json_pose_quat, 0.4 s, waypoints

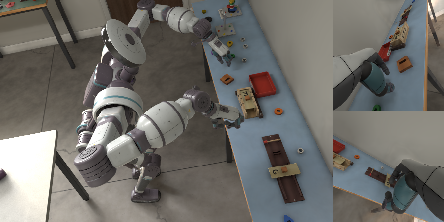R 596 -355 289, 0 0 -100, 100 0 0, 15, tips 24 33 133, 26 83 136, 8 54 93. L 653 290 62, 22 1 -97, -69 71 -15, 17, tips 21 -32 153, 23 -84 155, 9 -54 92. Base. Camera 517 -1257 1510, -12 64 -76, 99 -1 -16
{"right": {"position": [0.596, -0.355, 0.289], "rotation": [0.000, -0.707, -0.707, 0.000], "gripper": 0.015, "thumb": [0.024, 0.033, 0.133], "index": [0.026, 0.083, 0.136], "middle": [0.008, 0.054, 0.093]}, "left": {"position": [0.653, 0.290, 0.062], "rotation": [0.107, -0.379, 0.919, -0.036], "gripper": 0.017, "thumb": [0.021, -0.032, 0.153], "index": [0.023, -0.084, 0.155], "middle": [0.009, -0.054, 0.092]}, "base": [0.000, 0.000, 0.000]}

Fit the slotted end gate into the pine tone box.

{"left": {"position": [0.650, 0.277, 0.060], "rotation": [0.054, -0.496, 0.861, -0.097], "gripper": 0.042, "thumb": [0.021, -0.013, 0.153], "index": [0.021, -0.102, 0.155], "middle": [0.009, -0.055, 0.092]}}
